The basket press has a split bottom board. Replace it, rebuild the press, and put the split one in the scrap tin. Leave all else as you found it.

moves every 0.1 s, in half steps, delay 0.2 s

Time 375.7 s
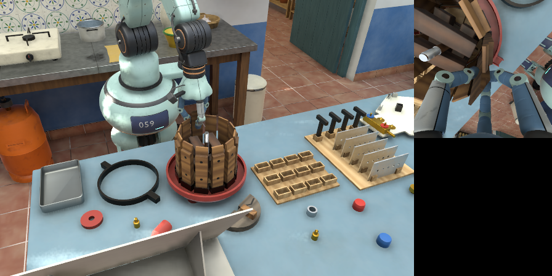C536 R490634452502600497464503593008t500485645i505509642m495509642e452513507

R500512500
R500512500
R500512500
R500510500
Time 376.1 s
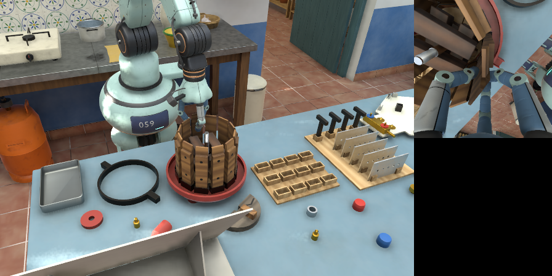C536 R490636452502600497464504593008t500485645i505509642m495509642e453513505

R500508500
hold
hold
Rt500523486i480485483m520484482
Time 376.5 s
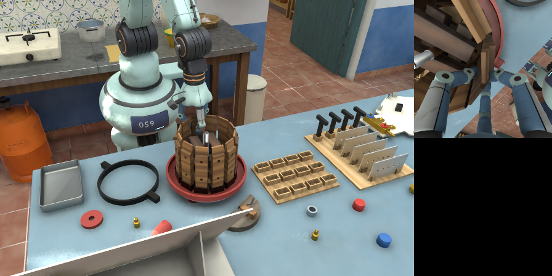C536 R490639452502600497464503593007t500485645i505509642m495509642e454514504

Rt500507497i494495496m507495496
Rt500499500i501501500m499501500
Rt500497500i503502500m497502500
Rt500495500i505502501m494503501
R500500500t500493500i508502502m490502502
Rt500493500i510501503m489501503
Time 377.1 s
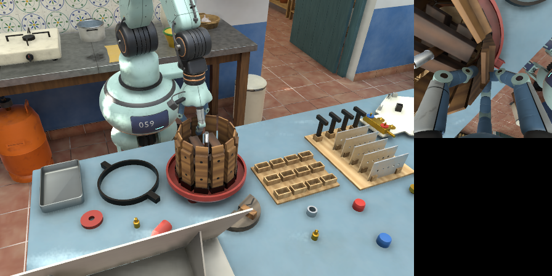C536 R490639452502600497464504593013t500482646i508511642m493511643e454514504

Rt500496501i509501504m491501503
R500494500i507501502m494500502
R500470500i504501502
R500442500500502500500t500493500i509504501m491504501
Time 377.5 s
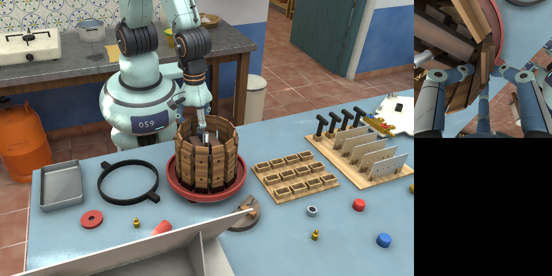C536 R490639452502600497464504593028t500475646i517512645m483512645e454514504

R496422501500508500500t500481500i518510501m482510501
R486418495500522500500t500470500i527515500m473515500
R450440476502550500500t500464500i533518500m467519500
R414470456504576499500t500462499i535520499m465520499
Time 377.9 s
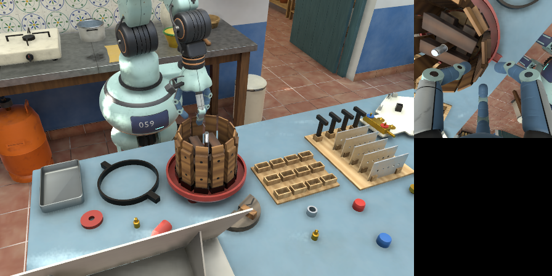C536 R489628452502600497467504594045t500469647i526515647m475515647e449511511

R391496445504584499500t500462494i535520494m464520494
R383510439504582499500t500466488i535520485m465520485
R379516438502584500500t500471484i527516484m472516484
R382524442502586501500t500482487
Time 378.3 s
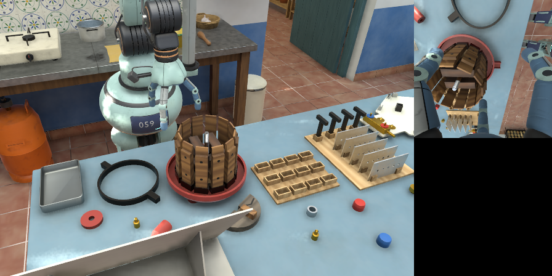C536 R470620443502600498523502597142t500417645i571541645m429541645e444510514

R394544449502588501500t500490492
R417568457502590501500t500497496i503502497
R445598471501590504500
R469618483501588504500
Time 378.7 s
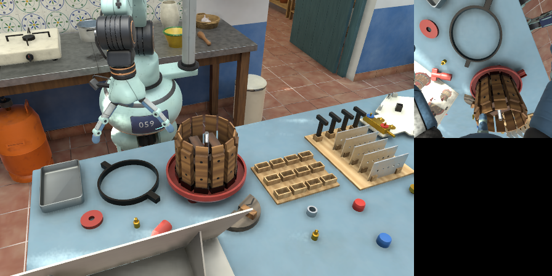C536 R446627431502600499577499563142t500394630i592553632m407553631e442512504

R488620493500580502500
R496608499500566500500
R500584502500550500500
R500554502499532502500
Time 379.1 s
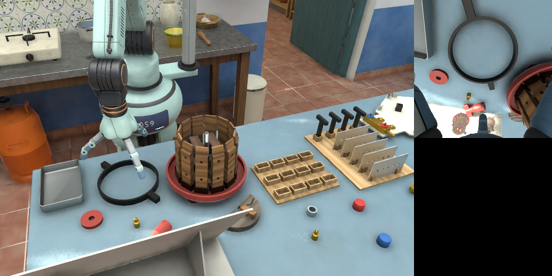C536 R440651428501600500600499505142t500394629i592554631m407554631e441521486

R500528502498516500500
hold
R498500500500500500500
hold
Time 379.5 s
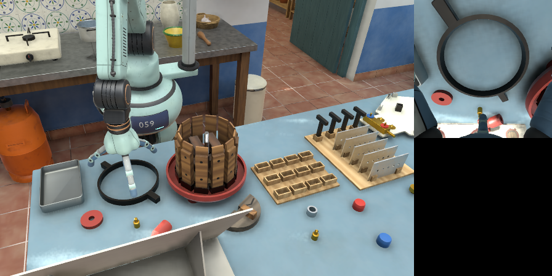C536 R441661428500600500599500485142t500394629i592554631m407554631e441527478

hold
R502504500
R500520500
R500538500500498500500
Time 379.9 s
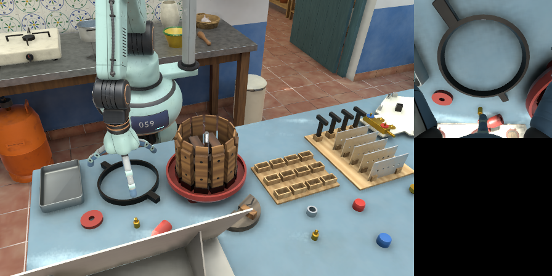C536 R440661428500600500599500485142t500394629i592554631m407554631e441527478

R500544500
R500540500500498500500
R500524500
R500508500
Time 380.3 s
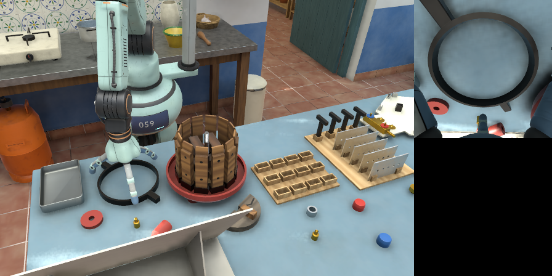C536 R440667428500600500599500486142t500394629i592554631m407554631e442530473

hold
Rt500506506i494496504m504498502
Rt500512510i489493508m509495506
Rt500512510i489493509m509495507
Rt500513509i490494508m509495507
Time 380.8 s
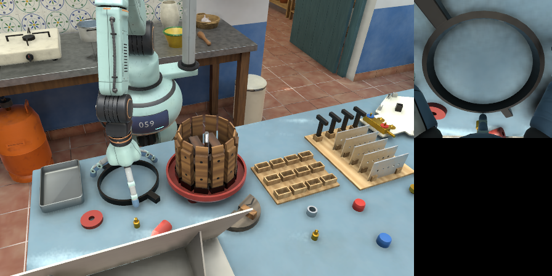C536 R440671428500600500599500486142t500395630i592553631m408553631e442532471

Rt500501501i499500500m508495506
Rt500505502i491495505m510494506
Rt500519507i472484511m528484511
Rt500534510i453473512m546474512
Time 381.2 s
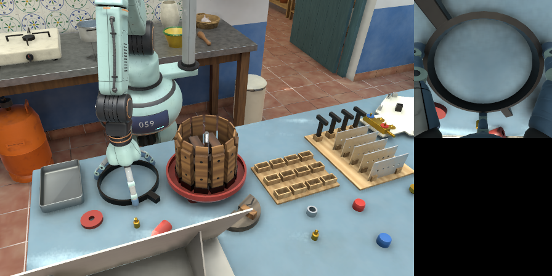C536 R440670428500600500599500486142t500404639i584549637m416549638e442532471

Rt500539511i447470511m552470511
hold
Rt500537510i447470510
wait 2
R500482502
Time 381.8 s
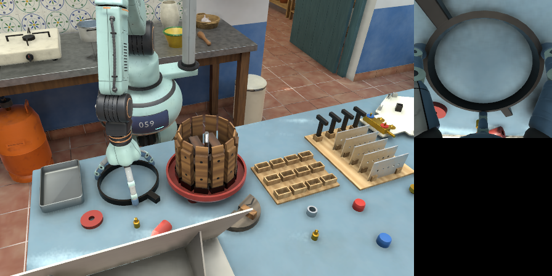C536 R440670428500600500599500487142t500407640i582547638m418548639e442532472

R500456502
R500422500
R500392500
R500372500500498500500
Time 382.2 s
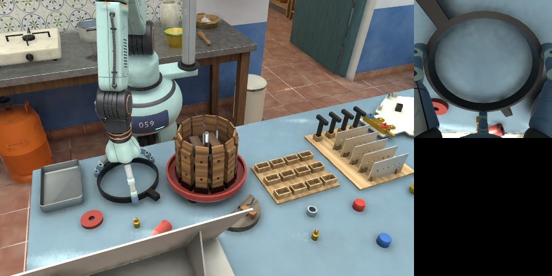C536 R440668428500600500599500487142t500407640i582547638m418547639e442529474

R500364500i448468510m550471510
R502360500500496500500
R515368500500490500500
R557402504500470500500
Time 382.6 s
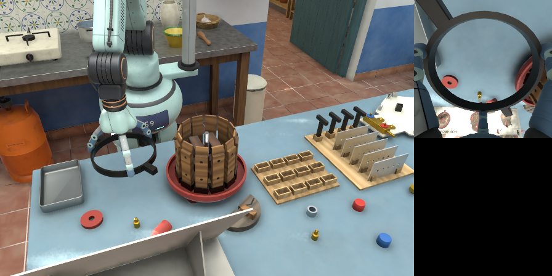C536 R440640428500600500599500487142t500407640i582547638m418547639e441518492

R601440509502448500500
R629468510502436501500
R637480510500430500500
R637486512500428498500m548471510
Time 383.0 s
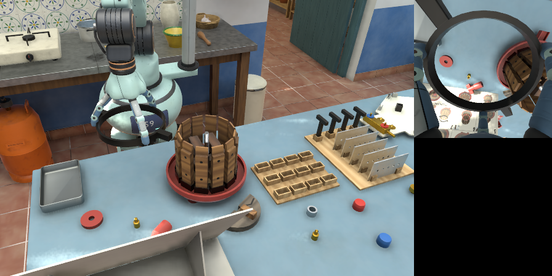C536 R452619429500600500600500509142t500407639i582547638m419547639e443512504

R637488512501430498500
R627498511501436498500
R612512508500444498500
R569530505500466498500
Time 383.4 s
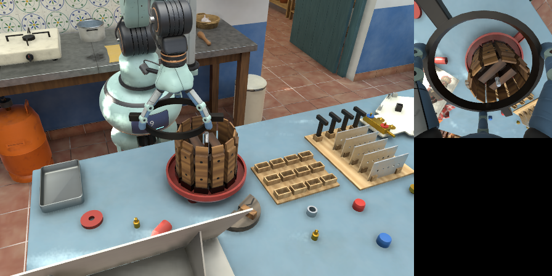C536 R478616431499600500585501553142t500407639i582547638m419547639e450514502

R525542502501486498500
R504530501
R500508500
hold
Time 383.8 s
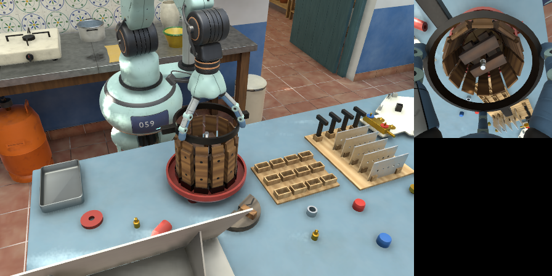C536 R497623433499600500562500578142t500407639i582547638m418547639e457517497

Rt501538510i447468510
R500498500
R500502500
R502506500t501538510m547472511
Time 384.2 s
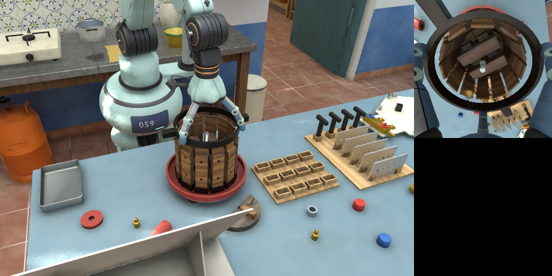C536 R497624433500600500562500578142t500407639i582547638m418547639e457518497

R502508500500500498500
R502510500
R500508500
R500508500
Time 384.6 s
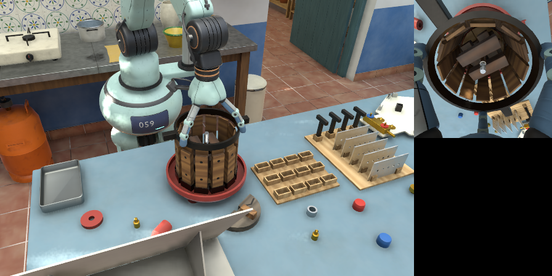C536 R498625433500600500562500578142t500407639i582547638m418547639e458518496

R500508500
R498508500t501538510i446467510
R498508500
R500510500t501538510
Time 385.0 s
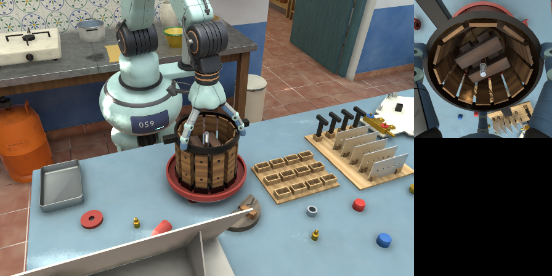C536 R498628433501600500562499578142t500407639i582547638m418547639e458519495

R500508500t501538510
R500508500t501538510m546473511
Rt501538510
Rt501538510i446466510
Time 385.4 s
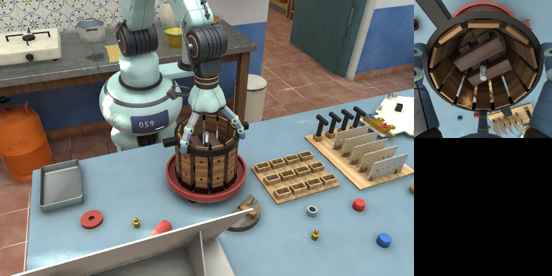C536 R498631433501600500562499578142t500407639i582547638m418547639e459519494

R500498500t501538510
Rt501538510
Rt501538510
Rt501538510
Rt501538510
Rt502538510
R500500500t501519507i473483510m522487509
Rt500499500i500500501m500500501
Rt500498499i502501499m498501499
R500500500t500496497i504502497m497502497
Rt500489490i509505493m491505493
Rt500488489i512507491m489507491
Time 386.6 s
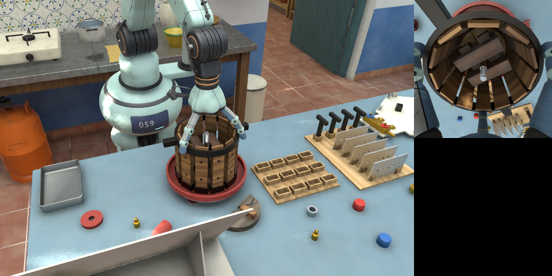C536 R498631432501600500562499578142t500404638i584548637m416548638e459520494

Rt500492494i507505495m493504495
Rt500499499i500501499m499501499
Rt500502502
hold
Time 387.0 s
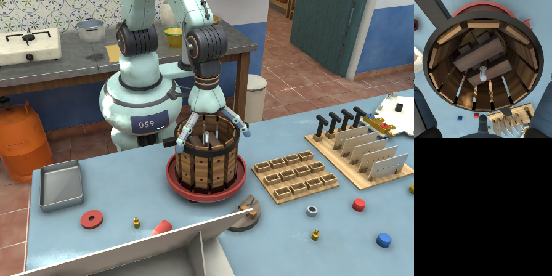C536 R498631433501600500562499578142t500393628i595554629m406554630e459520494

hold
hold
R500474500t500506505i495497504m506497503
R496448499500504500500t500512510i489494508m511494508
R472432487500510500500t500512509i489494508m511494508
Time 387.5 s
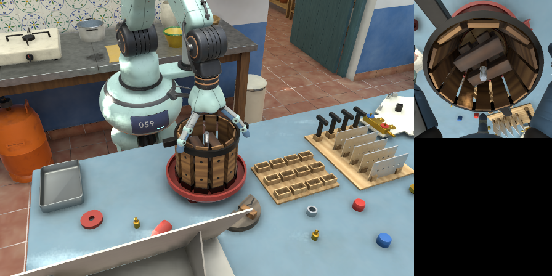C536 R498631433501600500562499578142t500395630i590552633m408553631e459520494

R445434471500516500500t500512508i491494507m510494508
R416466454500518500500t500512507i490494507m510494508
R397504444500516502500t500510506i491494506m510494507
R391524439500516502500t500507505i491495505m510494506
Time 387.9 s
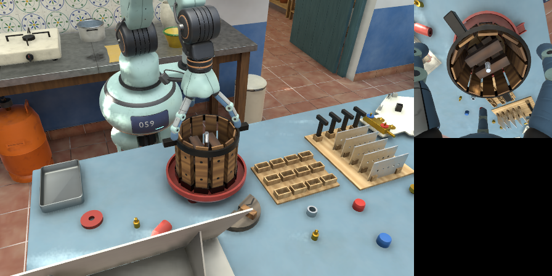C536 R492618430501600500568499574142t500407640i580546640m419547639e454516498

R389530440500516502500t500506502i491495502m511494503
R390532442499516502500t500506501i489494501m510494501
R389532440499514502500t500507500i489494500m511494500
R389532440499514502500t500506500i490494500m510494500
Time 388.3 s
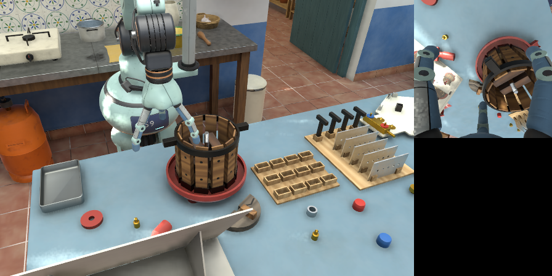C536 R468621417501600501576499565142t500418646i569540646m430540646e449518492

R389534440498516500500t500510500i490494500m510494500
R392538441498516500500t500509500i489494500m510494500
R397546444499516502500t500509500i489494500m510494500
R413570452499516502500t500508500i489494500m510494500
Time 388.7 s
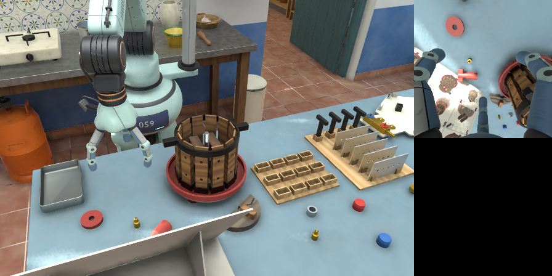C536 R444628404501600500583499555120t500427647i556533646m443533647e442524481

R432596462499518502500t500508500i489494500m510494500
R461610477499518502500t500509500i490494500m510494500
R485610491498514500500t500509500i495497500m510494500
R498590499498510500500t500510500i496497500m504498500
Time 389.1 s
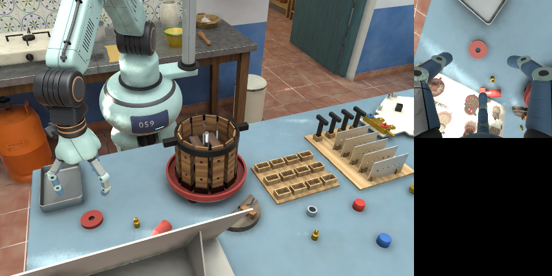C536 R427640395501600500589499546097t500437647i545526646m453527647e434535468

R500560500498508500500t500510500i496498500m504498500
R500532500t500510500i497498500
Rt500502499i496497499m505497499
Rt500514497i481489494m520489494
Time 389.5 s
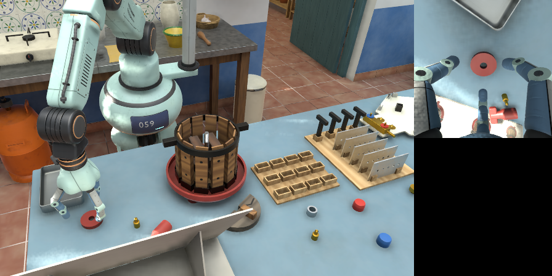C536 R423661393500600500593500537075t500450647i537522647m463522647e432544460

R502500501t500504499i495497499m505497499
R502502500t500516498i485491496m515491496
R500514500t500498502i510506503m490506503
R500526500
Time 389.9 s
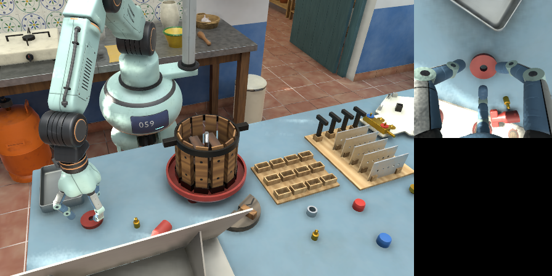C536 R423663393500600500593500536053t500459645i527516644m473516644e432545460

R500530500
R500526500t500497500
R500514500
hold
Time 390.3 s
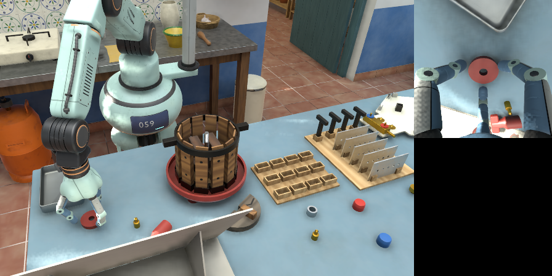C536 R423667393500600500593500536061t500460647i533519646m467519647e432547458

hold
Rt500505500i496498500m504497500
hold
Rt500505500m504497500
Rt500505500i496498500m505498500
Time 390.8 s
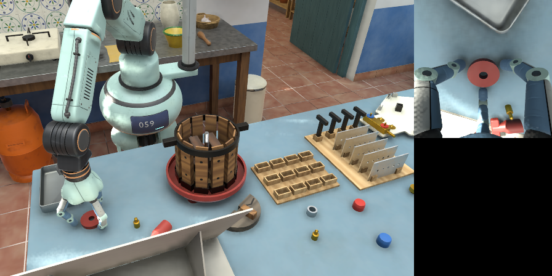C536 R423669393500600500593500536064t500460647i535520646m466520647e432548457

Rt500505500i496498500m505498500
Rt500505500i496498500m501500500
Rt500501500i499500500m501499500
R500502500t500507497i491495497m510494496
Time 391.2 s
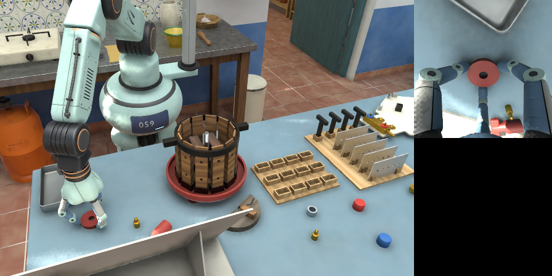C536 R423669393500600500593500536054t500466647i531518646m470517647e432548457

Rt500515495i482489493m520488492
Rt500520492i475485488m527485487
Ri475486489m525485488
hold
Rm524486489
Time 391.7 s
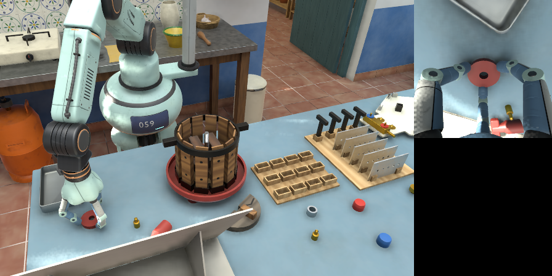C536 R423669393500600500593500536048t500469646i529516646m472516646e432548457

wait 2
R500478500500498500500
R500452500500494500500
R500422500500486500500
R503400503500478500500
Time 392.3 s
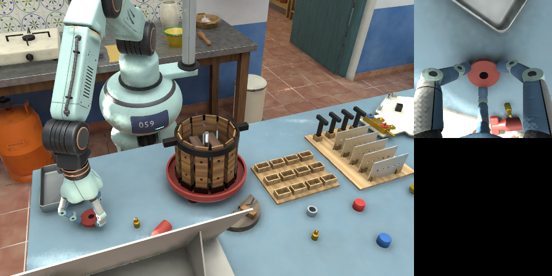C536 R423666392500600500593500537048t500469646i529516646m472516646e432548458

R519384512500470502500
R541378523500466502500
R570400538502464500500
R596424552502464500500
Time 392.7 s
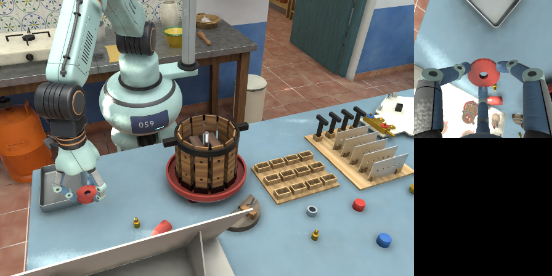C536 R426643394500600499584501554048t500469646i529516646m472516646e434537467

R608442557502466500500
R615448561502468500500
R617452563502468500500
R615456563502468500500
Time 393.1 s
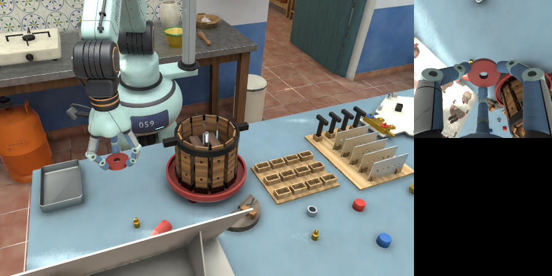C536 R447627405500600499567501574048t500469646i529516646m472516646e442525480

R615456563502468500500
R615456561501468498500i475488490m525487489
R617458563501466498500
R615468561502466500500
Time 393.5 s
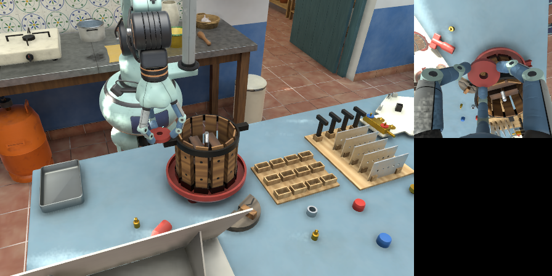C536 R468619417499600499550501586048t500469646i529516646m472516646e449518493

R596506552502464500500
R572546537501464498500
R540560521501476498500
R514552507
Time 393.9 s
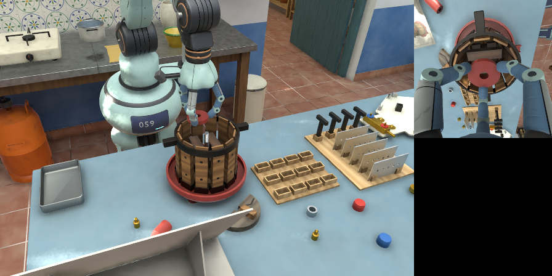C536 R494615431499600500522501597048t500470646i529517646m472516646e454516500

R502532500500498498500
hold
hold
hold
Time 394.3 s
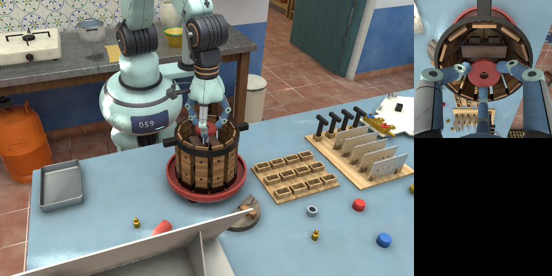C536 R497624432500600500515500599048t500470646i529517646m472516646e457518496

R500502500
R500506500
R502510500
R502510500
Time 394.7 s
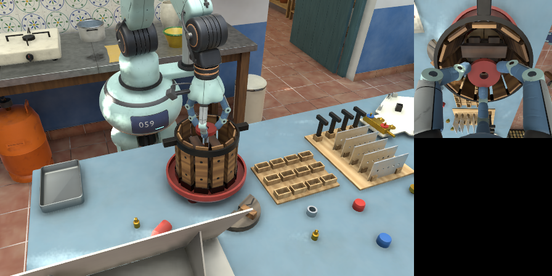C536 R497625432500600500515500599048t500470646i529517646m472516646e457518496

R502510500t500517494i474488489
R500510500
R500510500
R500510500
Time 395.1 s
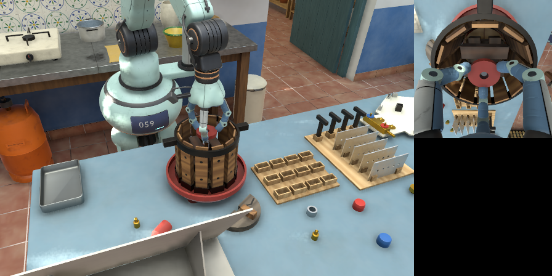C536 R498627432500600500515500599048t500470646i529517646m472516646e458519495

R500512500
R500512502
R500510502
R500510500
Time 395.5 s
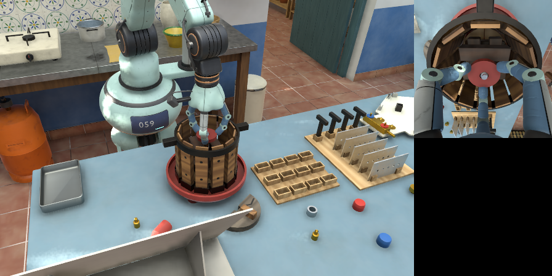C536 R498630432500600500515500599048t500470646i529517646m472516646e459519494

R500510500
R500510500
R500510500
R500510500
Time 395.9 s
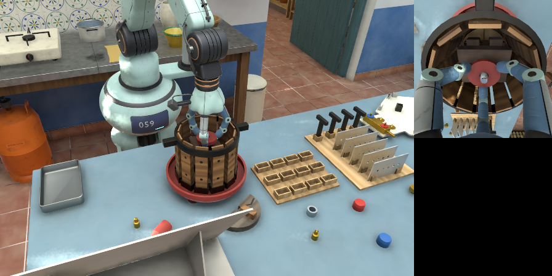C536 R498632432500600500515500599048t500470646i529517646m472516646e459520493

R500510500
R500510500
R500510500
R500510500
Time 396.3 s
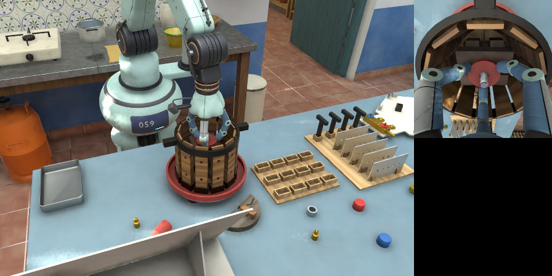C536 R498635432500600500515500599048t500470646i529517646m472516646e460521492

R500506500
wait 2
Rt500509498i486494496m514493496
Rt500501500i499500500m501500500
R500500500t500498500i502501500m498501500
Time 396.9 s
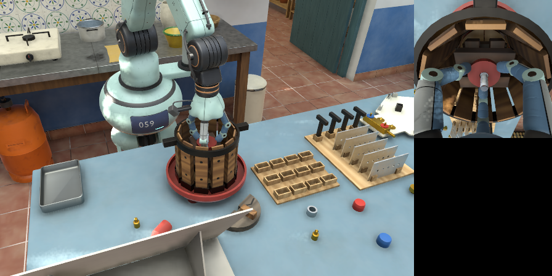C536 R498636432500600500515500599048t500469646i529517646m472516646e460521492

Rt500496500i503502500m497502500
R500500500t500496500i503502500m497502500
Ri503502500
Rm498501500
Rt500498500i501500500m498501500
R500496500t500498500
R498472500
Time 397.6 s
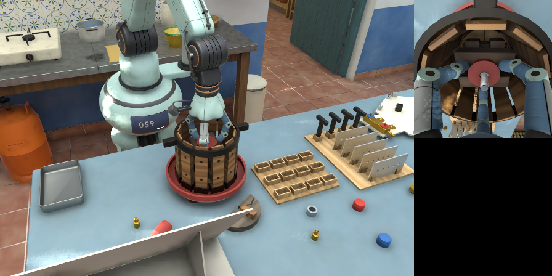C536 R498636432500600500515500599058t500464646i533520646m468519646e460521492

R498446500500504500500
R498428499500524500500t500505499i494497499m507496498
R497424495502546500500t500502500i498499500m502498500
R491438480502570500500t500507499i492495499m509494498
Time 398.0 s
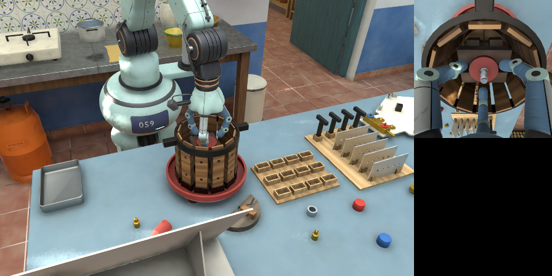C536 R497630432500600500517500599061t500462646i533519646m467520646e459519494

R483460465500586502500t500499501i501500501m499500501
R475480453500592502500m498501501
R469496444500592500500i503502501
R464510433500594500500
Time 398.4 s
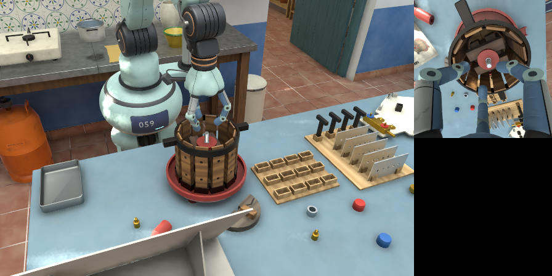C536 R495617428500600500561500579048t500467646i528516646m473515645e456517497

R461520428500594500500
R458526424500594500500
R458526424500594498500
R460526424500594498500
